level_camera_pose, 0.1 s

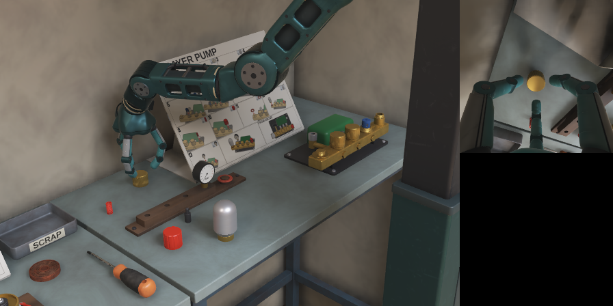R -238 655 1305, 0 100 0, 70 0 -72, 52, tips 0 -34 153, 30 17 152, -30 17 152. Base. Camera 707, -1 44 90, 100 3 0
R441664576500600500570500428052t500500500i500500500m500500500 B500500500

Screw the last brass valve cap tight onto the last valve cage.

R441669576500600500570500428047t500504500i497499500m503499500
